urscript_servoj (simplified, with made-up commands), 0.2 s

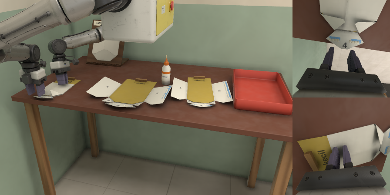R joints 45 33 -71 92 67 -80 -130, 456 -125 21, -16 20 -97, -4 98 21, 13. L joints 67 23 -100 94 67 -73 -14, 467 59 45, 0 -1 -100, -100 0 0, 40. Torso joints 412. Base. Camera -296 924 516, 26 -86 -43, -96 -29 0
right: servoj([0.7788, 0.5674, -1.2367, 1.6134, 1.1702, -1.3948, -2.2668])
right: rq_move(221)
left: servoj([1.1647, 0.4016, -1.7492, 1.6367, 1.1614, -1.2682, -0.2451])
left: rq_move(147)
set_torso([0.412])
set_base([0.000, 0.000, 0.0000])

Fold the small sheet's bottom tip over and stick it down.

right: servoj([0.7734, 0.5651, -1.2404, 1.6040, 1.1714, -1.3937, -2.2686])
right: rq_move(219)
left: servoj([1.1596, 0.4338, -1.7527, 1.6710, 1.1474, -1.2750, -0.2108])
